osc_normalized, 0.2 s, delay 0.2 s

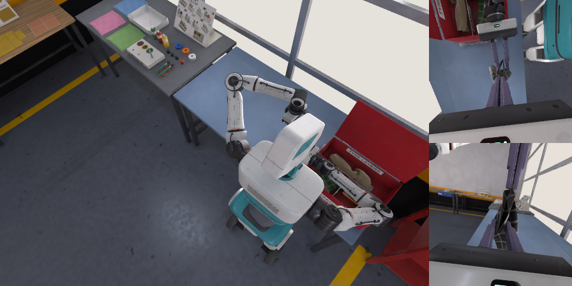R 344 134 200, 3 100 -7, 100 -3 1, 26. L 356 145 307, 1 0 -100, -100 3 -1, 3. Base. Camera -379 -138 1489, 30 39 -87, 69 -72 -8

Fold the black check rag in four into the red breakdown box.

[0.000, 0.000, 0.000, 0.000, 0.000, 0.000, 0.88, 0.000, 0.000, 0.000, 0.000, 0.000, 0.000, 0.92, 0.000, 0.000, 0.000]
